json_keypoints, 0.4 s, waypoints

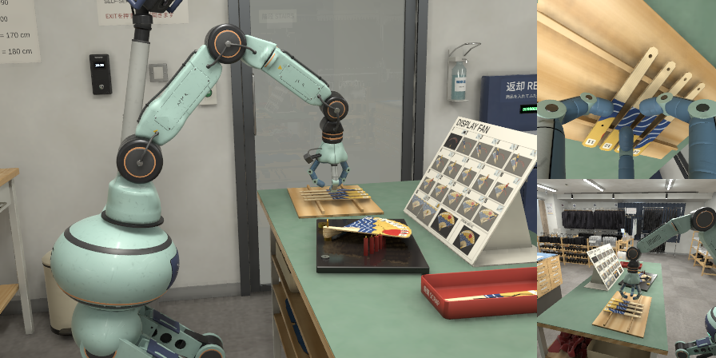R 501 87 52, 0 17 -98, 3 98 17, 34, tips 0 -25 133, 22 12 133, -22 12 133. Base. Camera 115 -1495 452, 12 97 -22, 99 -13 -3
{"arm": {"points": [500.9, 66.6, 170.6, 500.1, 60.8, 47.7, 501.7, 114.2, 57.1], "thumb": [0.0, -25.0, 132.5], "index": [22.1, 12.3, 132.8], "middle": [-21.8, 12.2, 132.9]}, "base": [0.0, 0.0, 0.000]}

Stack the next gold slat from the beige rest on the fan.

{"arm": {"points": [500.8, 70.5, 133.7, 501.3, 64.9, 10.9, 503.4, 118.2, 20.3], "thumb": [0.0, -24.3, 132.6], "index": [22.2, 13.0, 132.7], "middle": [-21.9, 12.5, 132.7]}, "base": [0.1, -0.2, 0.000]}
